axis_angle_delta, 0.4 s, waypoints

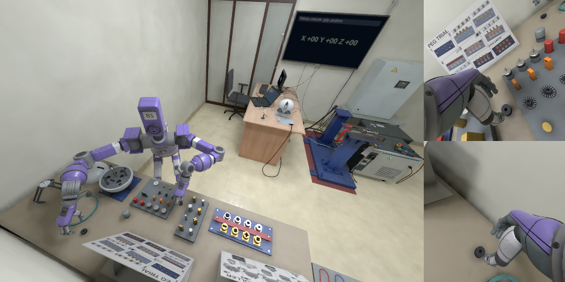R 616 -416 93, 0 1 -100, 94 -34 0, 46, tips 15 16 124, 24 77 125, 6 77 125, -10 40 66. L 536 130 79, 0 0 -100, -87 50 0, 45, tips 15 -17 124, 24 -77 125, 6 -76 125, -10 -40 66. Base. Camera 1089 181 1000, -75 18 -63, 19 98 6

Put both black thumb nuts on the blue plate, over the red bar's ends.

right position: 0.0 0.0 -1.4; rotation: -0.36 -0.93 -0.12 0.3; thumb: 0.0 0.0 0.0; index: 0.0 0.1 0.0; middle: 0.0 0.1 0.0; ring: 0.1 0.0 0.0
left position: 0.0 0.0 0.0; rotation: -0.28 0.42 0.86 0.1; gripper: 4.6; thumb: 0.0 0.1 0.0; index: 0.0 -0.1 0.0; middle: 0.0 0.1 0.0; ring: 0.0 0.0 0.0
base: 0.0 0.0 0.0
